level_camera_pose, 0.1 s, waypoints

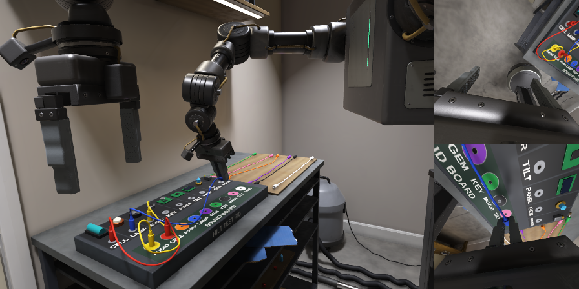R 4 256 816, 24 92 29, -77 0 64, 11. L -138 80 320, 0 100 0, 25 0 97, 110. Base. Camera 364, -1 19 98, 100 5 0
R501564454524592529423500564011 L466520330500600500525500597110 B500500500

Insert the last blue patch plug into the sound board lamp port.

R494558442497600496429500570000
